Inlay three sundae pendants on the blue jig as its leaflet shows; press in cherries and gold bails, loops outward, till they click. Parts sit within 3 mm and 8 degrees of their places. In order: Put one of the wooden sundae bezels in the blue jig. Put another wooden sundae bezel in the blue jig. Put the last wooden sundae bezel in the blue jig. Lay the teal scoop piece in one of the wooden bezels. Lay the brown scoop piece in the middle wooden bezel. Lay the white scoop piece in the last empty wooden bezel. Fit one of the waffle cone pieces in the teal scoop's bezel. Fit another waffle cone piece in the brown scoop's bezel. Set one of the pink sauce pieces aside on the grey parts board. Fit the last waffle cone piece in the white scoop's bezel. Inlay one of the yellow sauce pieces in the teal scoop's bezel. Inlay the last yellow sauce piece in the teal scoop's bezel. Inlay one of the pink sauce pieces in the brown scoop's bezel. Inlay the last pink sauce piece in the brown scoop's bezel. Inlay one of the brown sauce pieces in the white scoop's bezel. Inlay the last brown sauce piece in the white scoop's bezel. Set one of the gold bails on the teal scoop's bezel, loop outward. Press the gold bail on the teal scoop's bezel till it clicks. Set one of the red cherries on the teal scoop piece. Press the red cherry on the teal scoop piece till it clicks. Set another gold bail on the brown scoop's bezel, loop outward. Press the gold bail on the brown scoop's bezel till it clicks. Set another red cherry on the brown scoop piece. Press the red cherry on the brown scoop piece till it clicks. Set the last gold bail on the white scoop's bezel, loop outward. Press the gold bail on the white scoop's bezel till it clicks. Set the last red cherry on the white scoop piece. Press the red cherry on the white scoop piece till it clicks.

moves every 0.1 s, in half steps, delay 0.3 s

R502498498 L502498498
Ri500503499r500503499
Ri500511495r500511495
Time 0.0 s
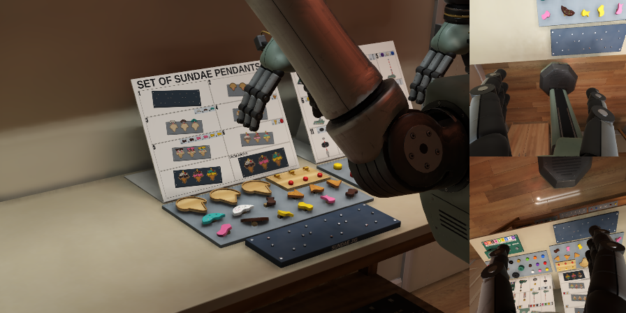C521 R610611642499600500412500452126t500425645i523574647m500574647r477574647e683531617 L525611597500600500588500548126t500576645i523426647m500426647r477426647e505531523

Ri500517491r500517491
Ri500521487r500521487
Ri500516489r500516489
Ri500511492r500511492
Ri500507495r500507495
Ri500505496r500505496
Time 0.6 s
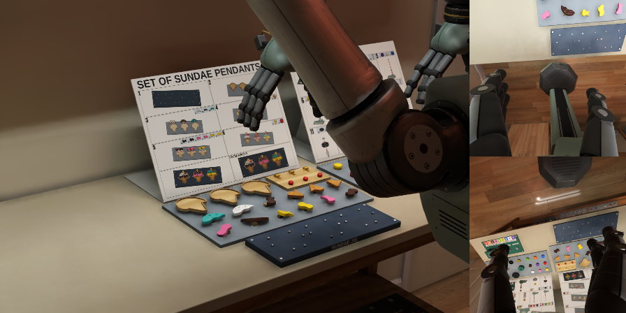C521 R610611642499600500412500452126t500424645i523595635m500574647r477595635e683531617 L525611597500600500588500548126t500576645i523426647m500426647r477426647e505531523

hold
R500496498 L500496498
R500488498i500502498r500502498e496488503 L500488498e501488504
R502474498i500502498r500502498e498476502 L502474498e499476504
R502462498i500504496r500504496e498464502 L502462498e499464504
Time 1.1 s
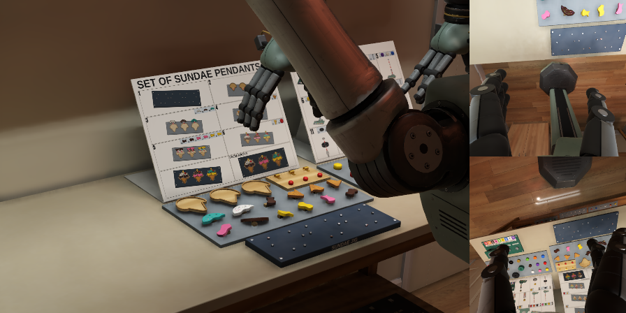C521 R610611642499600500412500452126t500424645i523600631m500574647r477600631e683531617 L525611597500600500588500548126t500576645i523426647m500426647r477426647e505531523

R502454498e496458501 L502454498e503458504
R502446498i500503497r500503497e495454497 L502446498e506454501
R502450498e496456499 L502450498e502456502
R502454498e496458501 L500454498e501458504
R500460498i500503498r500503498e496460503 L500460498e499460504
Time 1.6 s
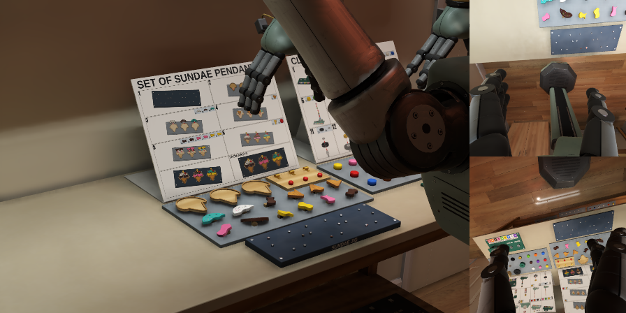C521 R610602642499600500412500452126t500424645i523600632m500574647r477600632e683523617 L525602597500600500588500548126t500576645i523426647m500426647r477426647e505523523

R500460498e496460503 L502460498e501460504
R502458498i500503497r500503497e496460503 L502458498e501460504
R502456498e498458500 L502456498e501460504
R502460498e496460503 L502460498e499460504
R502460498e496460503 L500462498e499460504
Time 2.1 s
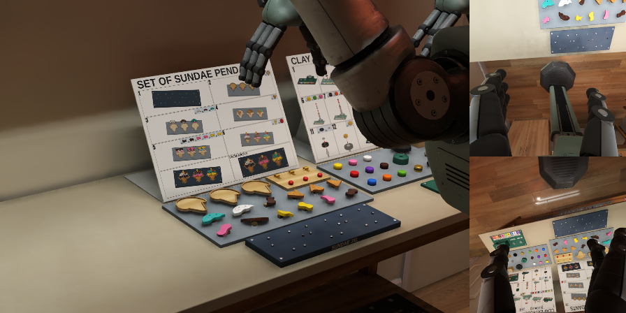C521 R610589642499600500412500452126t500424645i523602630m500574647r477602630e683509617 L525589597500600500588500548126t500576645i523426647m500426647r477426647e506509523

R500456498e496458503 L500458498e501458504
R500454498e496458501 L502454498e501458504
R501458496e496460503 L502458498e501460504
R501460496e496460503 L502460498e501460504
R502460498e496460503 L502458498e501460504
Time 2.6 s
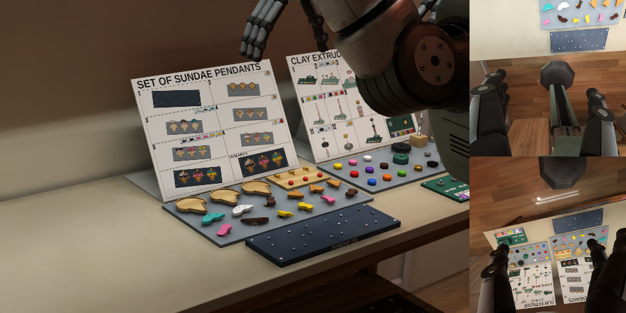C521 R610579643499600500412500452126t500424645i523603629m500574647r477603629e683500617 L525579597500600500588500548126t500576645i523426647m500426647r477426647e505500523

R502462500e496460503 L502460498e499460504
R502470498e497464507 L502470498e495464505
R502482498e497476507 L500484498e497476505
L500494498e499492504
hold
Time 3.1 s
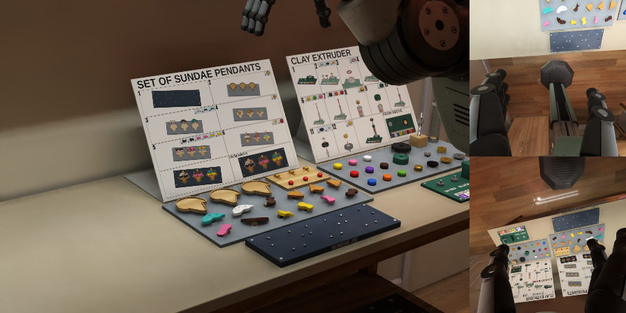C521 R610567642499600500412500452126t500424645i523603629m500574647r477603629e683487617 L525567597500600500588500548126t500576645i523426647m500426647r477426647e505487523

hold
hold
hold
B500500501
B500500507
L502498498 B501499516
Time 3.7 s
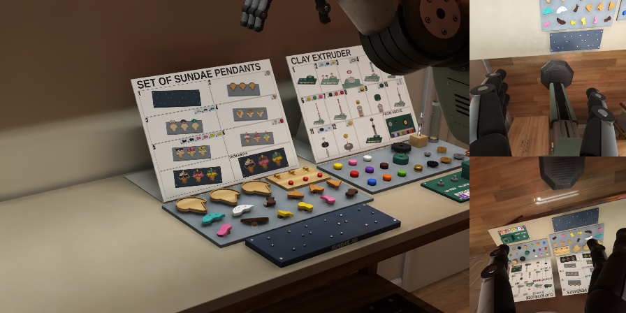C521 R610567643499600500412500452126t500424645i523603629m500574647r477603629e683486617 L524567597500600500588500548126t500576645i523426647m500426647r477426647e505486523

B501498526
B502497535
R499498496 B502497543
B502497551
B502497557
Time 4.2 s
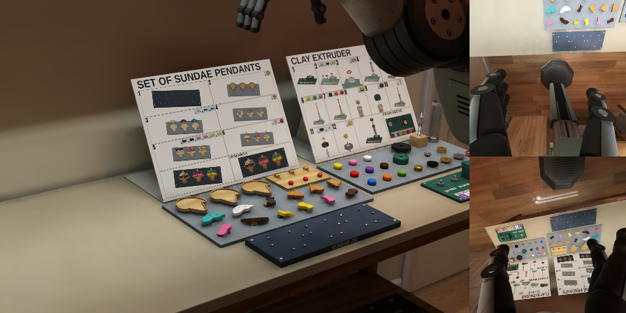C521 R605567642499600500415499448126t500424645i523603629m500574647r477603629e679486621 L522567593500600500586500551126t500576645i523426647m500426647r477426647e505486518

B503496564
B504495570
B504495575
B504496576
B504495580
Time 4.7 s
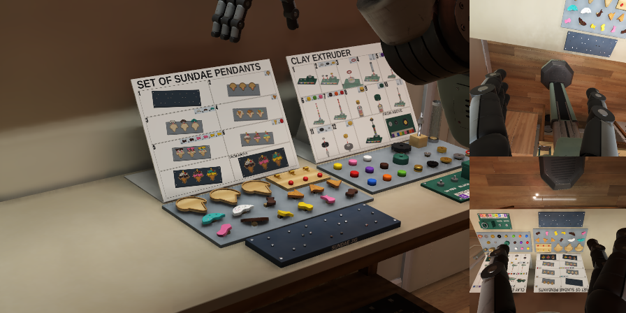C521 R579567638499600500429500430126t500424645i523603629m500574647r477603629e653486635 L509567571500600500572500570126t500576645i523426647m500426647r477426647e511486492

B504495580
B503495580
B503495579
B504495577
B504496574
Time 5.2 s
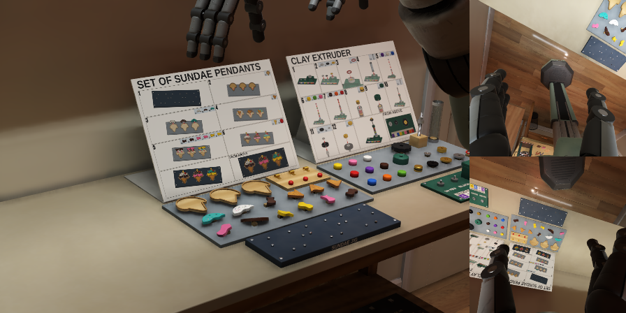C521 R550567626499600500450500413126t500424645i523603629m500574647r477603629e625486642 L500567543500600500551500586126t500576645i523426647m500426647r477426647e521486470

B503496569
B503496564
B503496557
B502497550
B502497542
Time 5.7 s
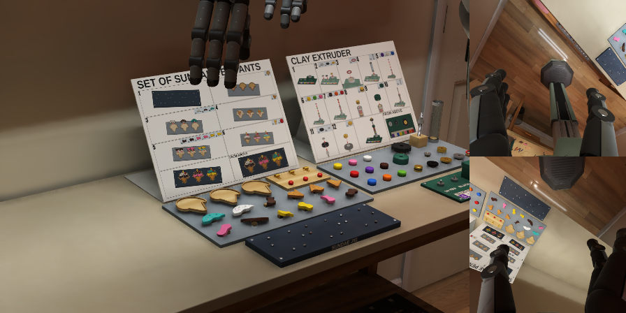C521 R522567603499600500479500402126t500424645i523603629m500574647r477603629e586486641 L500567508500600500522500598126t500576645i523426647m500426647r477426647e545486444

B502498535
B501498524
B500499515
hold
hold
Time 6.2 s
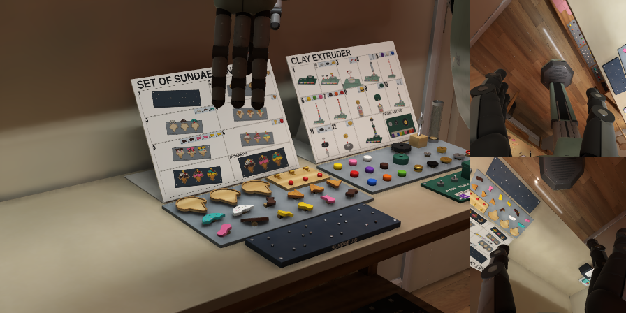C521 R511567587499600500495500400126t500424645i523603629m500574647r477603629e569486636 L505567491500600500505500600126t500576645i523426647m500426647r477426647e558486435

hold
hold
hold
hold
hold
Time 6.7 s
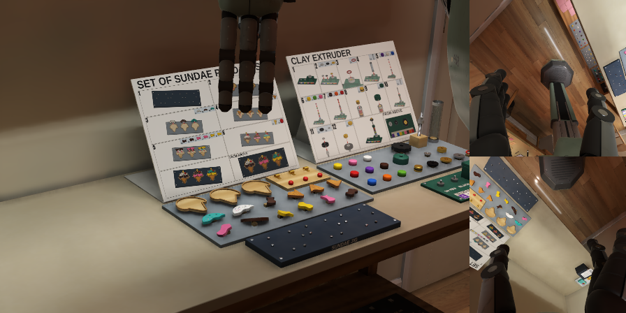C521 R510567586499600500497500400126t500424645i523603629m500574647r477603629e568486636 L506567489500600500504500600126t500576645i523426647m500426647r477426647e559486434

R502500500
R498504498498498502500
R493508495496496503500
R491510493496494503500
R486514492496492503500e481516507
R482518491495490505500e478522512
